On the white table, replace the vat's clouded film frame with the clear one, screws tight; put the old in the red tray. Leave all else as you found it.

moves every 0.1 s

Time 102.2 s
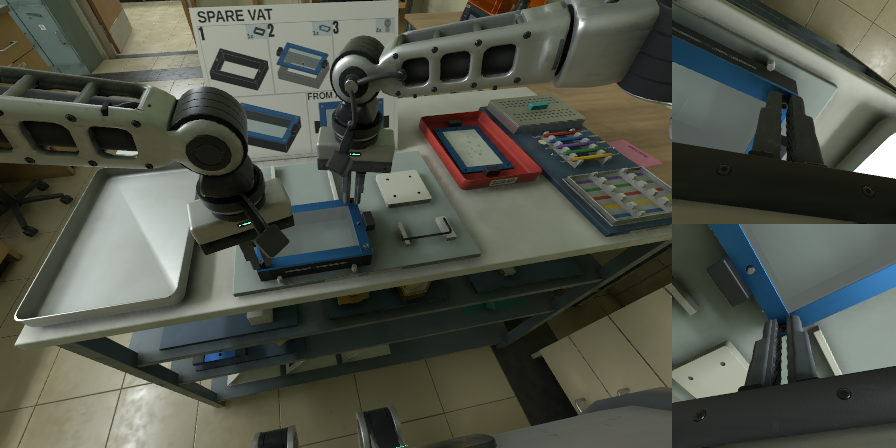C551 R509591337500600500402500520007e575519312 L474591305500600500404500470007e406519286 E490550

R500500500500561500500 L500500500500561500500
R500500500500560500500e498494499 L499500500500560500500e499500500
R500500500500560500500 L499500500500560500500
R500500500500561500500 L499500500501561500500
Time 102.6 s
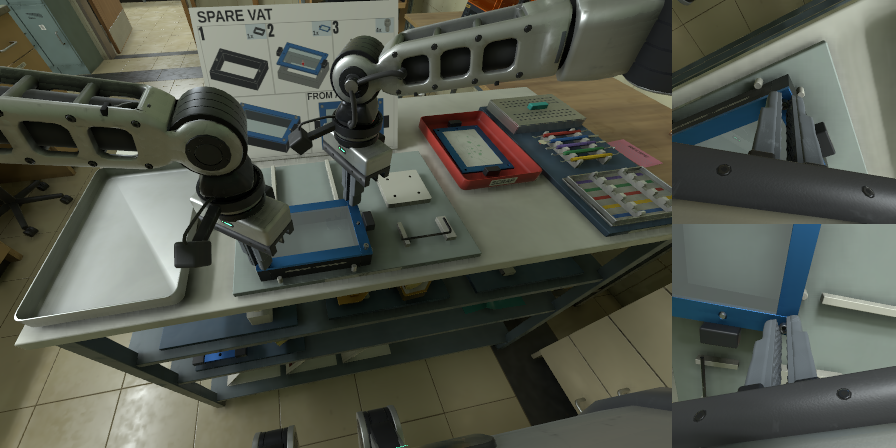C551 R509591337500600500454500589007e574517312 L474591305500600500417500556007e406520286 E490550

R500500500500561500500 L499500500501561500500
R500500500500560500500e497493499 L499500500500560501500e500500501
R500500500500560500500 L499500500500560501500
R500500500500561500500 L499500500501560500500
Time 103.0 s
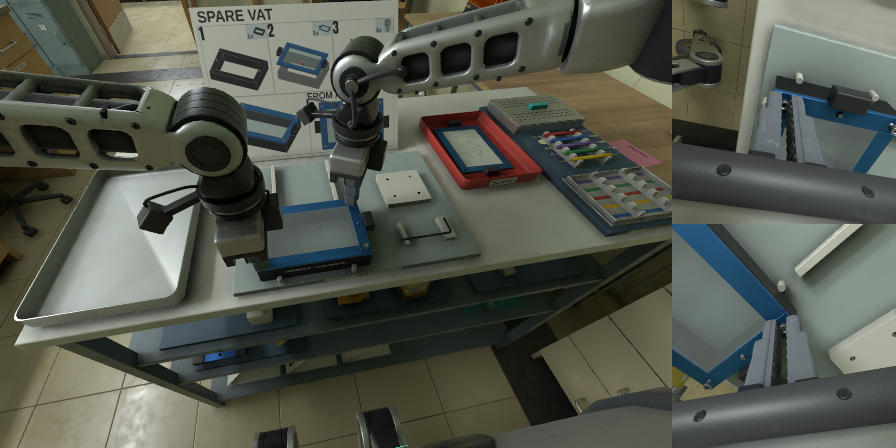C551 R509591337499600500541500591007e574515312 L474591305500600500493500600007e406521286 E490550

R500500500500561500500 L499500500501561500500e501501500
R500500500500560500500 L499500500500561501500
R500500500500560500500e495491499 L499500500500560501500
R500500500500560500500 L499500500500560500500
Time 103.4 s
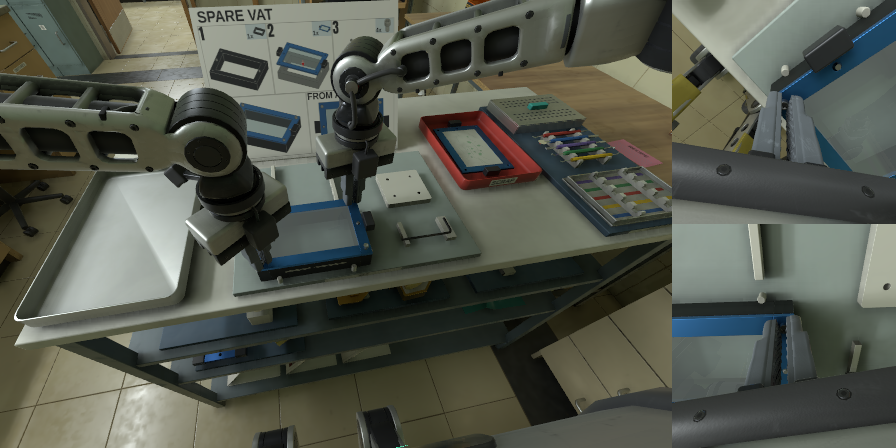C551 R509591337499600500597500524007e573512311 L474591305500600500574500568007e405522286 E490550

R500500500500561500500 L499500500500560500500e501498500
R500500500500561500500 L500500500500560500500
R500500500499560500500 L500500500501561500500
R500500500499560500500e493489498 L500500500500561500500
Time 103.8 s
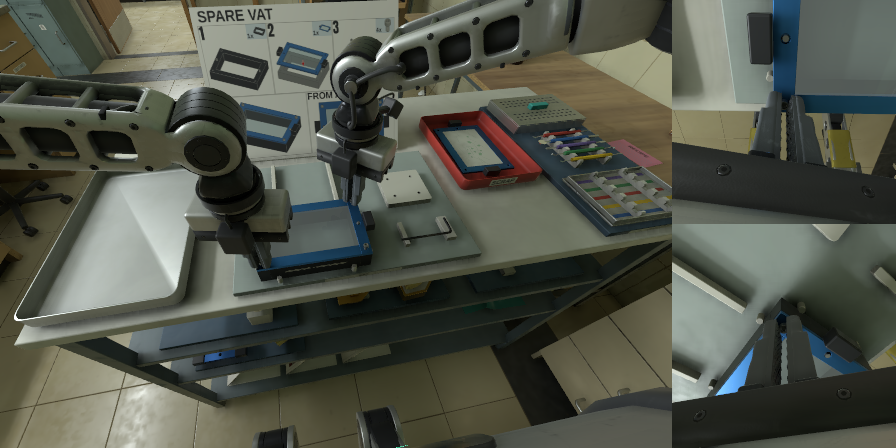C551 R509591337500600500579501439007e571509311 L474591305500600500599500485007e405522286 E490550

R500500500500561499500 L500500500500560500500
R500500500500561499500 L500500500500560500500e500499500
R500500500500556500500 L500500500500557499500
R500500500500535500500 L500500500500536500500
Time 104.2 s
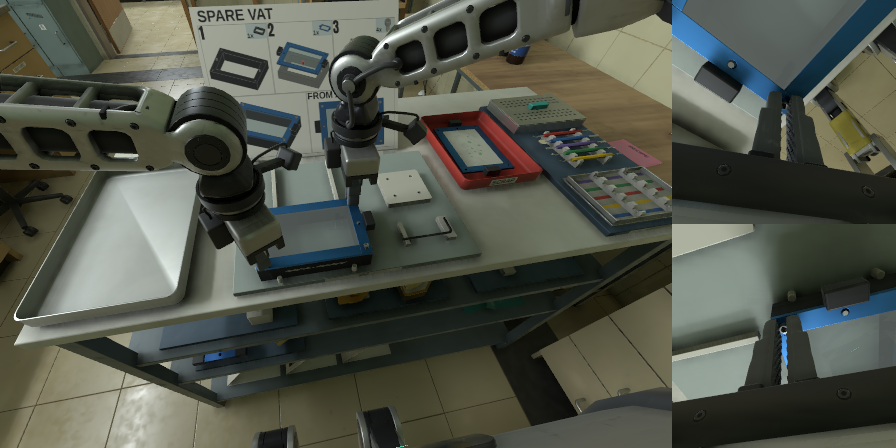C551 R509591337500600500504500400007e568504310 L474591305500600500551500414007e405523286 E490550

R500500500500513500500 L500500500500513500500
hold
hold
R500500500500475500510 L500500500500475500510
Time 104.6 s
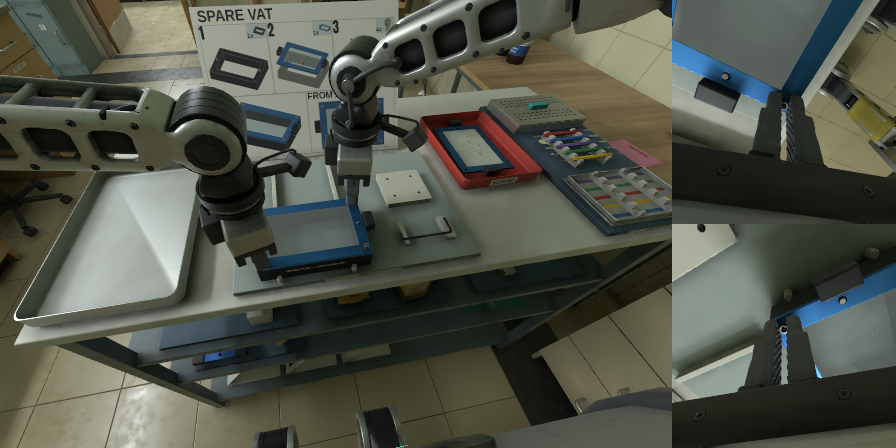C551 R509591337500600500492500400007e568504310 L474591305500600500541500409007e405523286 E490550

R500500500500450500507 L500500500500450500507e501496500
R500500500500440500500 L500500500500440500500
R500500500500440500500 L500500500500440500500
R500501500500440500500 L500500500500440500500
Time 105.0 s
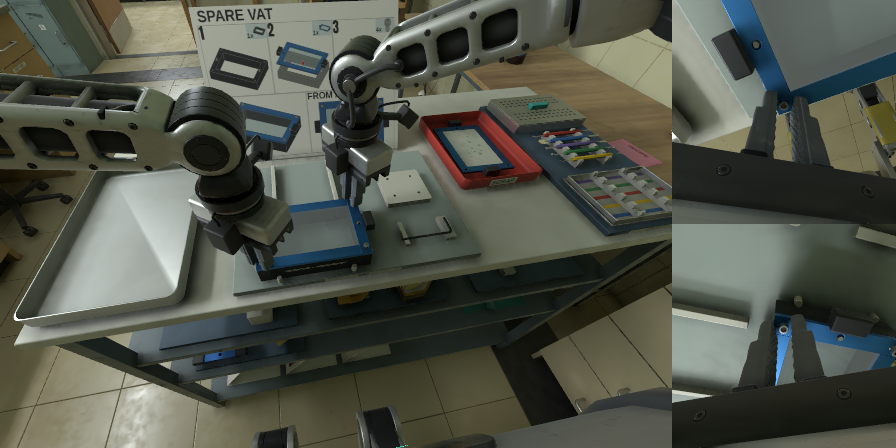C551 R509591337500600500567500425014e570508311 L474591305500600500594500466014e405522286 E490550

R500500500500439500500 L500500500500439500500e500498500
R500500500500439500500 L500500500500439500500
R500500500500440500500 L500500500500440500500
R500501500500440500500e503505501 L500500500500440500500e501497500
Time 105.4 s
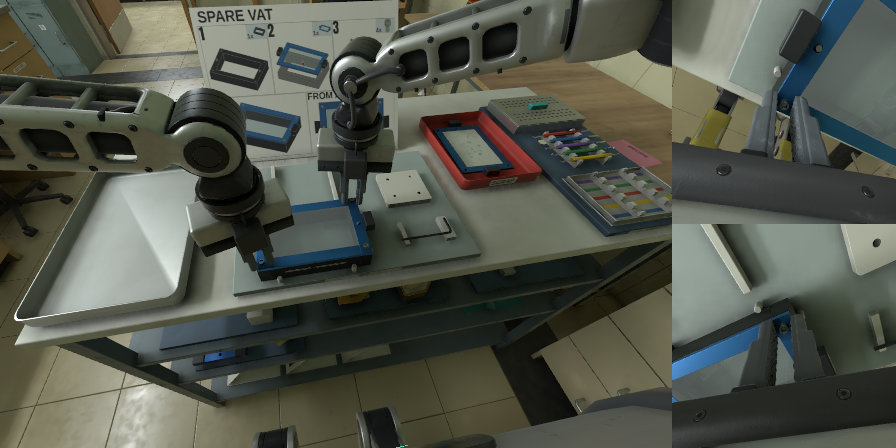C551 R509591337500600500600500506014e572512311 L474591305500600501585499553014e405522286 E490550

R500500500500439500500 L499500500500439500500
R500500500500439500500 L500500500500439500500
R500500500500440500500 L500500500499440500500e500498500
R500500500500440500500 L500500501499440500500
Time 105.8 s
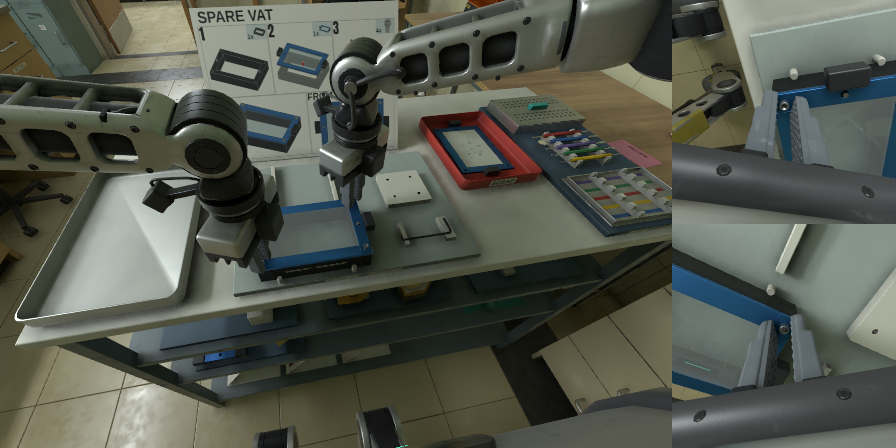C551 R509591337500600500558500582014e573515312 L473591305500600500512500599014e406521286 E490550

R500500500500440500500 L500500500500439500500
R500500500500440500500e501503500 L500500500500439500500e502497501
R500500500500439500500 L500500500500440500500
R500500500500439500500 L500500500500440500500
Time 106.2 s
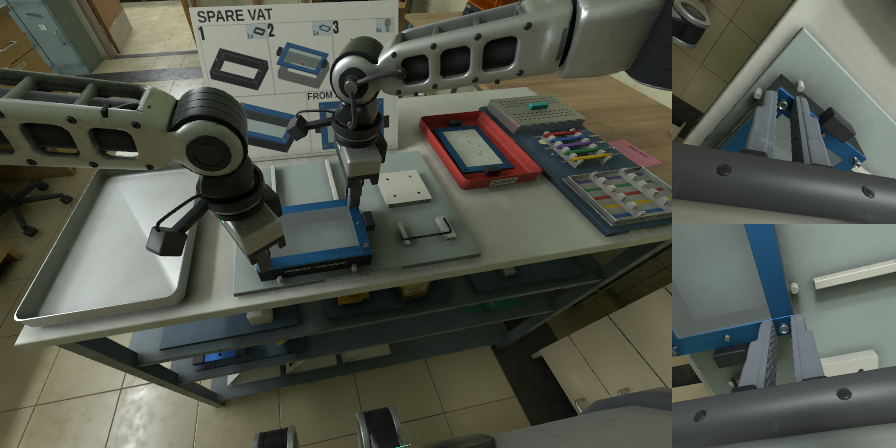C551 R509591337500600500472500596014e574517312 L473591305499600500429499571014e406520286 E490550

R500500500499440500500 L500500499500440500500e501498500
R500500500500440500500 L500500500500439500500
R500500500500439500500e501502500 L500500500500439500500
R500500500500439500500 L500500500500440500500
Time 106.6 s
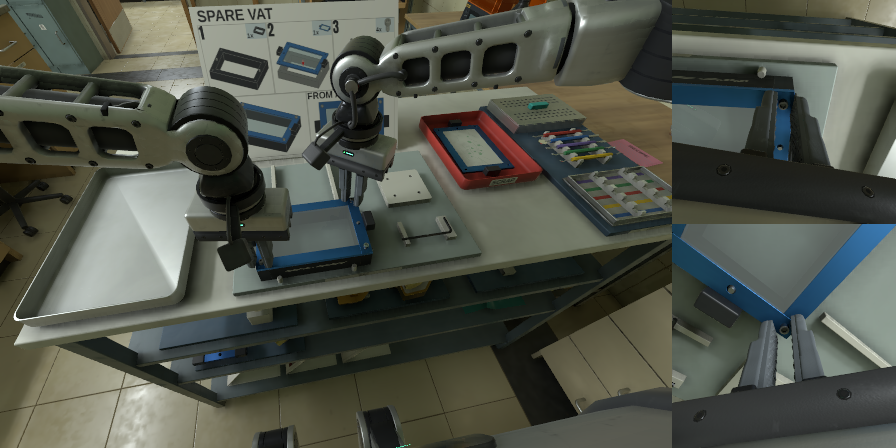C551 R509591337500600500412500548014e575519312 L473591305499600500400499500014e406520286 E490550

R500500500500440500500 L500500500500440500500e501496500
R500501500500440500500 L500500500500440500500
R500500500500448500486 L500500500500448500486
R500500500500489500500 L500500500500489499500
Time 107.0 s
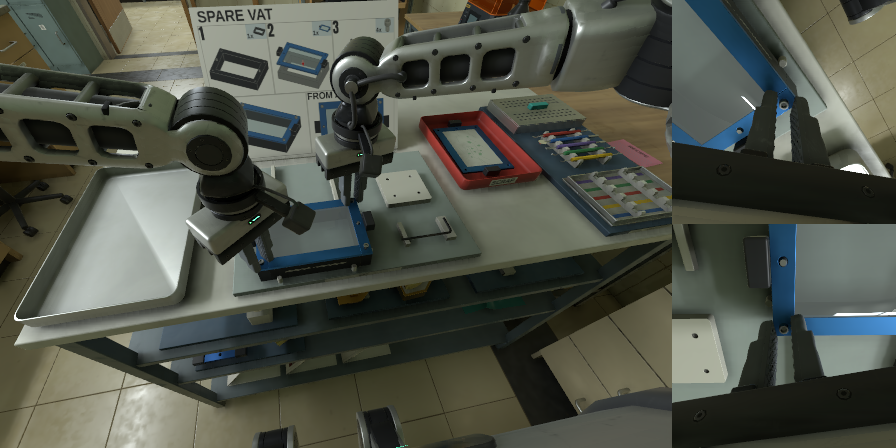C551 R509591337500600500411500455012e575521312 L473591305500600500443499418007e406519286 E490550

R500500500500534500500e499496500 L500500500500534500500e500499500
R500500500500556500500 L500500500500556500500
R500500500500561500500 L500500500500560500500
R500500500500561500500 L500500500500561500500e500501500
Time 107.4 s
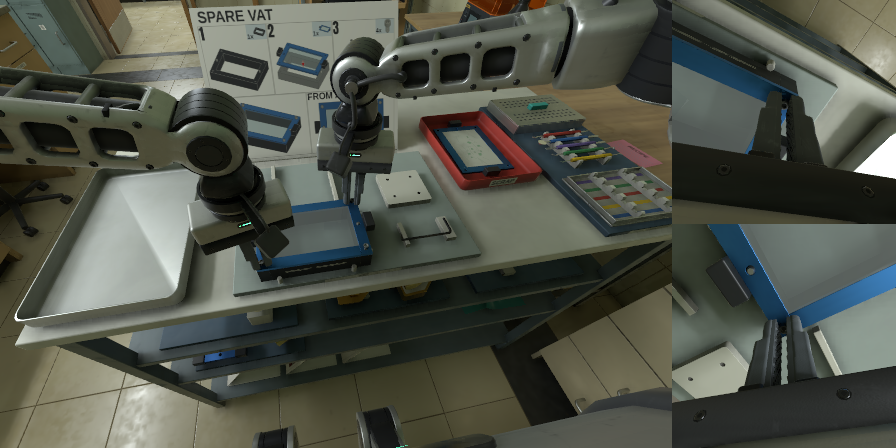C551 R509592337500600500402500520007e575520312 L474592305500600500404500471007e406520286 E490550

R500500500500560500500e497495500 L500500500500561500500
R500500500500560500500 L499500500500560500500
R500500500500561500500 L499500500500560500500
R500500500500561500500e498493499 L499500500500560500500e500501500
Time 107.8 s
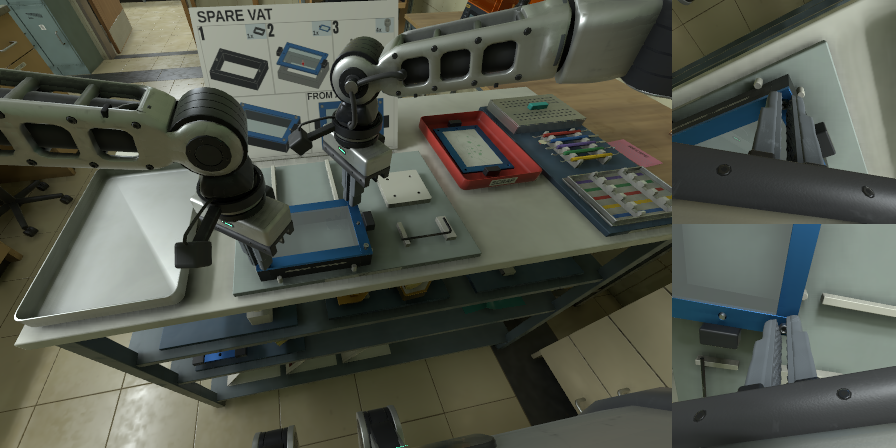C551 R509591337500600500455500589007e574518312 L474591305500600500418500557007e406521286 E490550

R500500500500560500500 L499500500500561500500
R500500500500560500500 L499500500501561501500
R500500500500560500500 L499500500501560501500e499501500
R500500500500560500500 L499500500500560500500
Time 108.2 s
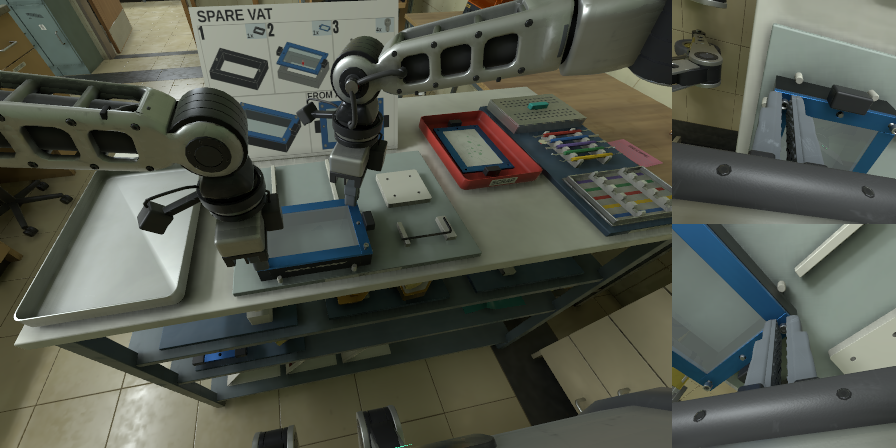C551 R509591337500600500541500591007e574515312 L474591305500600501493499600007e406521286 E490550

R500500500500561500500 L499500500500560500500e498500499
R500500500500561500500e496492499 L499500500500561500500
R500500500500560500500 L499500500501561500500
R500500500500560500500 L499500500501560500500
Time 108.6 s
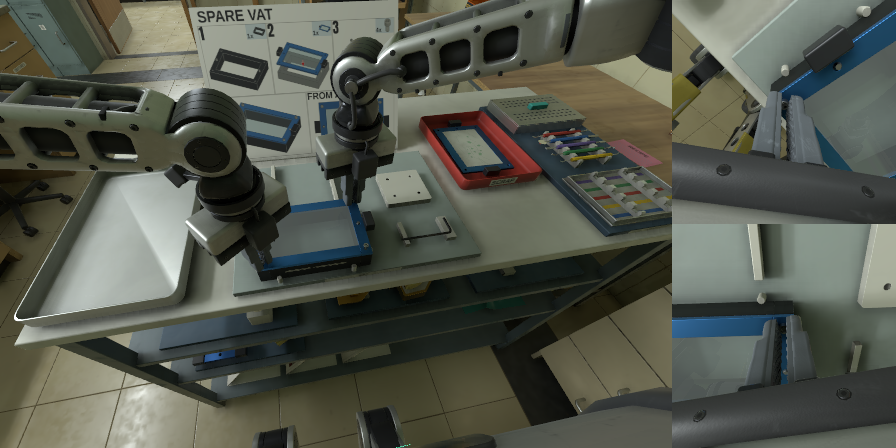C551 R509591337499600500597500524007e573512311 L474591305501600500574499567007e405522286 E490550

R500500500500561500500 L499500500500560500500e500501500
R500500500500561500500 L499500501500560501500
R500500500500560500500e494489498 L499500501501560500500
R500500500499560500500 L500500501501561500500e500499500
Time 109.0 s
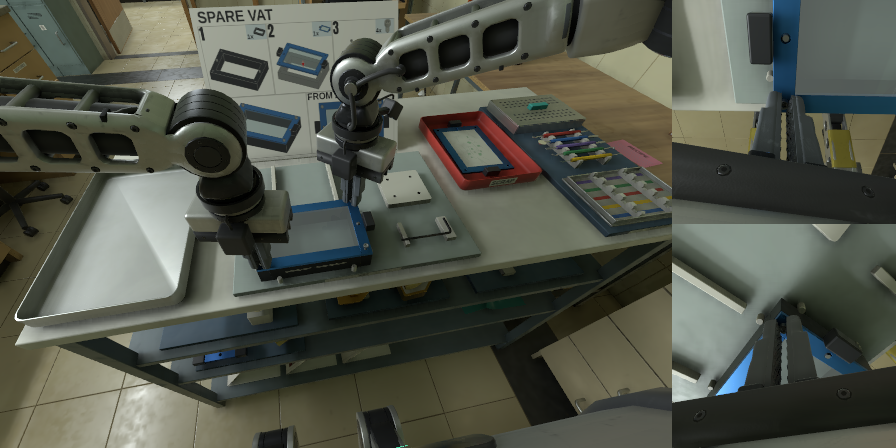C551 R509592337500600501579501439007e571509311 L474592305501600500599499485007e405523286 E490550

R500500500499561500500 L500500500501561500500
R500500500500561500500 L500500500500560500500
R500500500500556499500 L500500500500556500500
R500500500500535500500 L500500500500536500500e500500500
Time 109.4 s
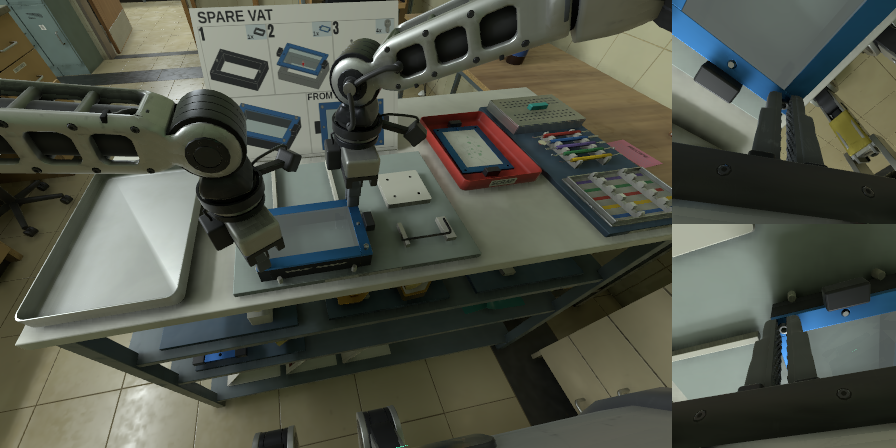C551 R509592337500600500504500400007e568505310 L474592305500600500552500414007e405524286 E490550

R500500500500513500500
L500500500500502500500
hold
R500500500500496500510 L500500500500496500510
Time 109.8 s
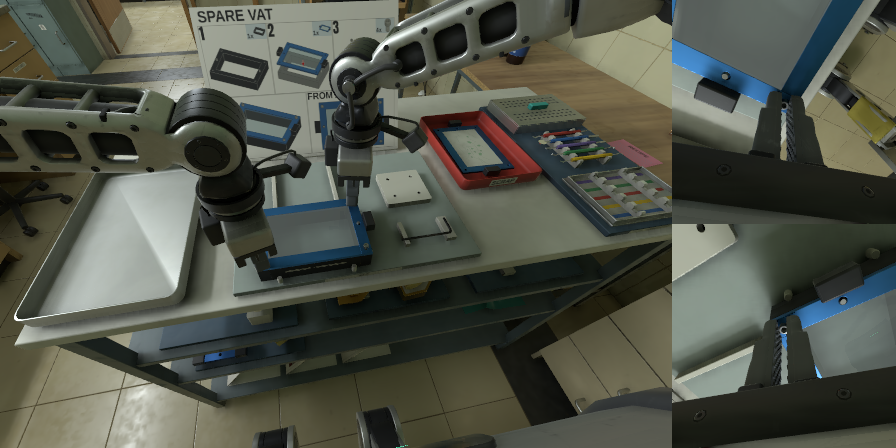C551 R509592337500600500492500400007e568505310 L474592305500600500541500409007e405523286 E490550

R500500500500475500507 L500500500500475500507
R500500500500452500500 L500500500500452500500e501497500
R500500500500442500500 L500500500500442500500
R500500500500440500500 L500500500500440500500
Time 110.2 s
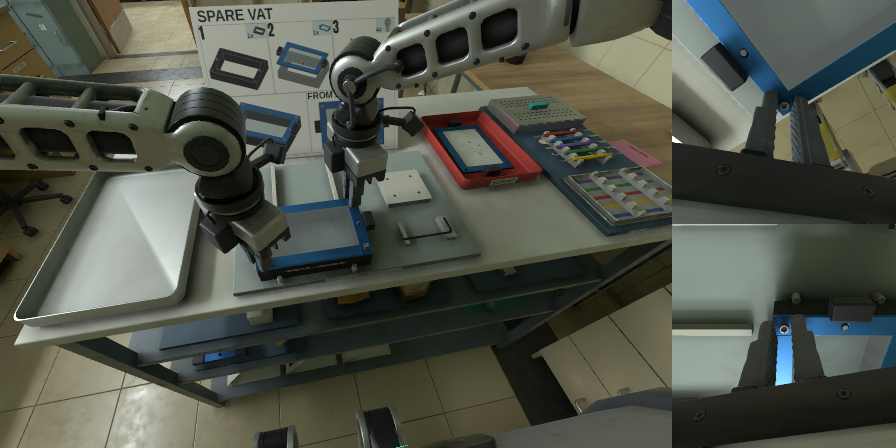C551 R509591337500600500548500412014e570508311 L474591305500600500584500446014e405522286 E490550

R500500500500439500500 L500500500500439500500e500499500
R500501500500440500500 L500500500500439500500
R500500501500440500500e503505501 L500500500500440500500
R500500500500440500500 L500500500500440500500
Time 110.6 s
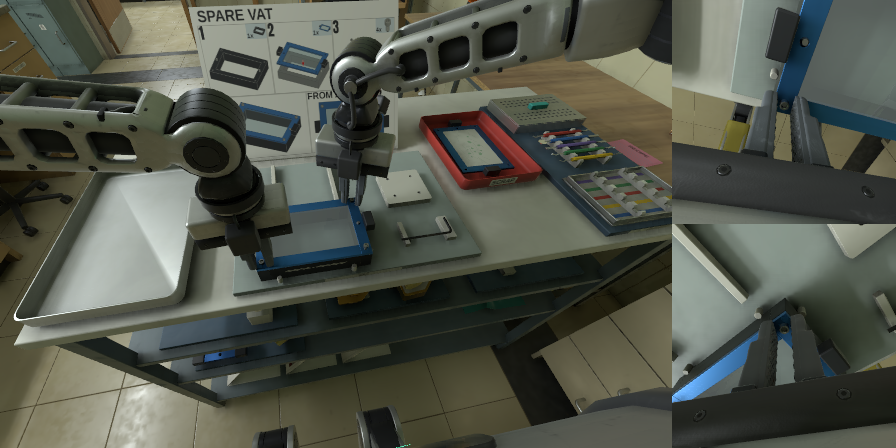C551 R509592337500600500599500483014e572511311 L474591305500600501594499533014e405522286 E490550

R500500500500439500500 L500500500500440500500e500496500
R500500500500439500500 L500500500499440500500
R500500500500440500500 L500500500499439500500
R500500500500440500500 L500500500500439500500e500498500
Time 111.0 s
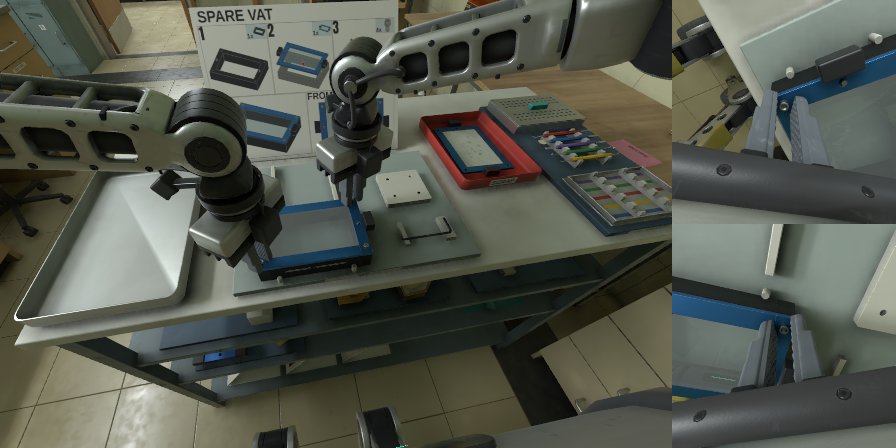C551 R509591337500600500581500558014e573515312 L473591305500600500544500590014e405522286 E490550

R500500499500439500500 L500500500500440500500
R500500500500439500500e502503500 L500500500500440500500
R500500500500440500500 L500500500500439500500
R500500500500440500500 L500500500500439500500e503497501
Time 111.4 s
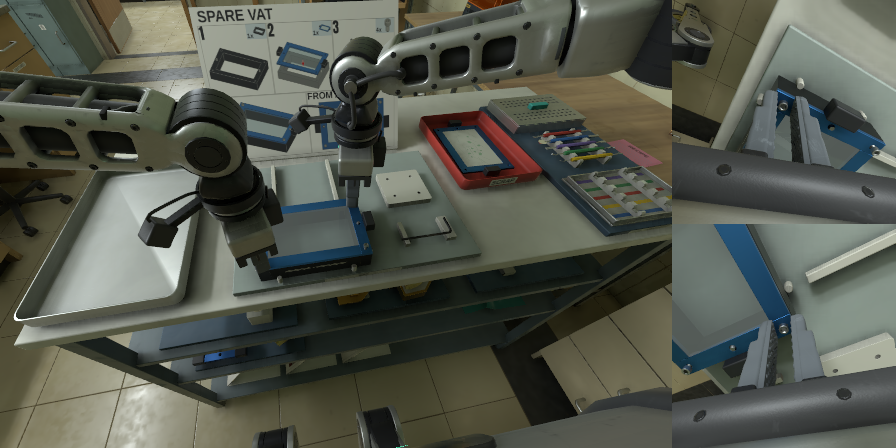C551 R509591337500600500494500600014e574517312 L473591305500600500447499585014e406521286 E490550

R500500500499440500500 L501500500500440500500
R500500500500440500500 L500500500500440500500e501496500
R500500500500439500500 L500500500500440500500
R500501500500439500500e501502500 L500500500500440500500
